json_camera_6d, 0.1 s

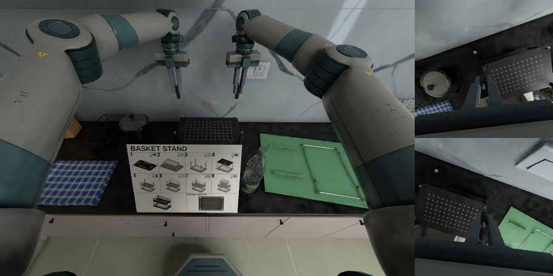R 144 -225 710, 0 69 72, 98 -13 12, 16. L -141 -226 710, 0 69 72, 98 13 -13, 16. Base. Head 0 46. Camera 1524, 0 -69 -72
{"right": {"position": [0.144, -0.225, 0.710], "rotation": [-0.173, -0.712, 0.680, 0.985, -0.127, 0.118], "gripper": 0.016}, "left": {"position": [-0.141, -0.226, 0.710], "rotation": [0.179, -0.712, 0.679, 0.984, 0.127, -0.126], "gripper": 0.016}, "base": [0.000, 0.000, 0.000], "head": [-0.001, 0.801]}

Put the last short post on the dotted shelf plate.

{"right": {"position": [0.145, -0.189, 0.749], "rotation": [-0.172, -0.712, 0.681, 0.985, -0.127, 0.117], "gripper": 0.000}, "left": {"position": [-0.140, -0.189, 0.750], "rotation": [0.179, -0.711, 0.680, 0.984, 0.127, -0.127], "gripper": 0.000}, "base": [0.000, 0.000, 0.000], "head": [-0.003, 0.801]}
